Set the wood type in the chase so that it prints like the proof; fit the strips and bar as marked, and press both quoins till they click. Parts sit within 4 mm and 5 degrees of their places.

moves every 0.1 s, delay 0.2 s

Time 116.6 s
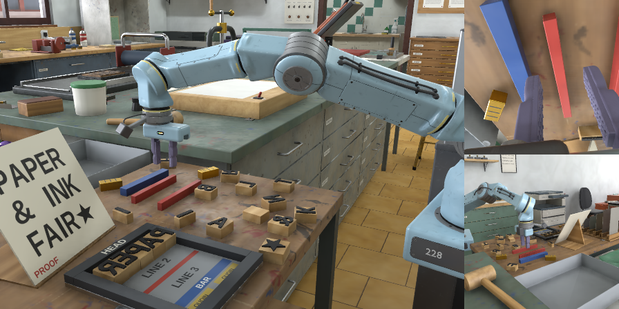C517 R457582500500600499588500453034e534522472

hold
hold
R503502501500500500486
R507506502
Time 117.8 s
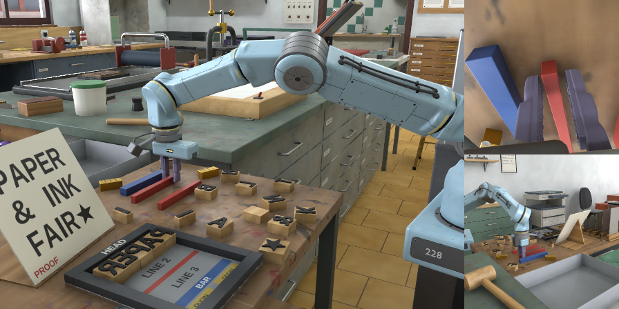C517 R461593503500600500588500453020e534522471

hold
hold
hold
R500499500500500500496
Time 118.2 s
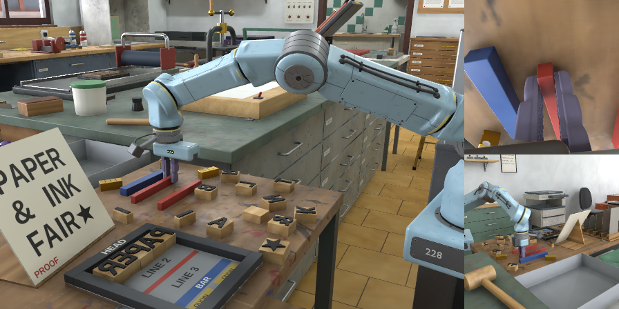C517 R462593503500600500588500453011e534522471

R500493500500500500504
R500486499
R501478493
R502474484
R506480467
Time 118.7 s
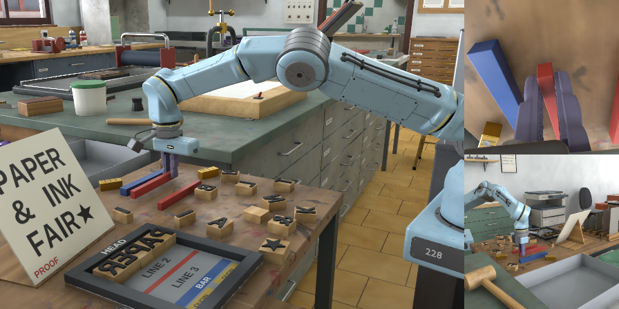C517 R462590502500600500588500453011e534520471

R509491451499500501500
R510497440498500501500
R511499438
R511500437498500501500
